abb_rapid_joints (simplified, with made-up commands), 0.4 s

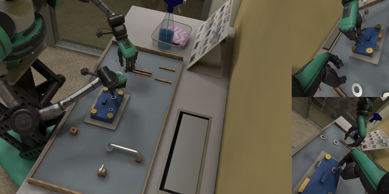R joints 43 21 -45 99 65 -79 -38, 440 31 847, 0 4 -100, 3 100 4, 0, tips 15 39 124, 16 56 125, 6 45 63, -10 43 56, -22 42 51. L joints 27 64 -32 125 58 -60 12, 439 191 862, -2 0 -100, -82 58 1, 30, tips 15 -24 124, 24 -69 125, 6 -69 125, -10 -40 66, -22 -39 60. Torso joints 246. Base. Camera 766 -883 1838, -13 68 -72, 96 27 8
T_ROB_R: MoveAbsJ [42.9,20.7,-44.7,99.2,65.0,-78.6,-38.0], v10, fine, tool0;
T_ROB_R: g_MoveTo 0.0;
T_ROB_R: Set_thumb [14.8,39.1,124.3];
T_ROB_R: Set_index [16.0,56.4,125.2];
T_ROB_R: Set_middle [6.2,45.2,62.8];
T_ROB_R: Set_ring [-10.3,42.8,55.8];
T_ROB_R: Set_little [-21.9,42.2,51.1];
T_ROB_L: MoveAbsJ [26.8,64.4,-32.5,125.1,57.9,-59.7,11.9], v10, fine, tool0;
T_ROB_L: g_MoveTo 30.3;
T_ROB_L: Set_thumb [14.9,-24.0,124.3];
T_ROB_L: Set_index [24.1,-69.2,125.2];
T_ROB_L: Set_middle [6.1,-69.5,125.0];
T_ROB_L: Set_ring [-9.7,-40.2,66.2];
T_ROB_L: Set_little [-21.7,-39.4,59.9];
Set_torso [246.1];
Set_base [0.0,0.0,0.0];

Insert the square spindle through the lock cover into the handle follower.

T_ROB_R: MoveAbsJ [42.6,20.8,-44.8,99.1,64.9,-78.3,-38.2], v10, fine, tool0;
T_ROB_R: Set_thumb [16.1,53.0,119.3];
T_ROB_R: Set_index [18.3,42.3,120.0];
T_ROB_R: Set_middle [6.1,44.7,63.0];
T_ROB_R: Set_ring [-10.5,43.1,55.6];
T_ROB_R: Set_little [-21.5,42.2,51.2];
T_ROB_L: g_MoveTo 30.5;
T_ROB_L: Set_thumb [15.6,-24.2,124.3];
T_ROB_L: Set_index [24.4,-68.8,125.8];
T_ROB_L: Set_middle [5.3,-69.8,124.8];
T_ROB_L: Set_ring [-9.8,-40.3,65.7];
T_ROB_L: Set_little [-21.6,-39.7,59.1];
Set_base [0.1,0.1,0.0];
